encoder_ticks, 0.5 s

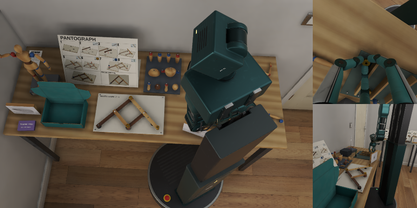R joints 97 -3 90 -23 -52 -143, 7 -335 824, 0 0 -100, 58 82 0, 15, tips 0 -12 152, 15 8 153, -16 9 153. Torso joints 812. Base. Camera -245 355 2328, 36 -19 -92, -48 -88 0
3147,2016,3068,1787,1451,422,15,0,-12,152,15,8,153,-16,9,153,812,0,0,2048

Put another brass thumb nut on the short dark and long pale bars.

3118,1970,3201,1799,1378,402,0,0,-7,150,5,3,148,-6,4,149,812,0,0,2048
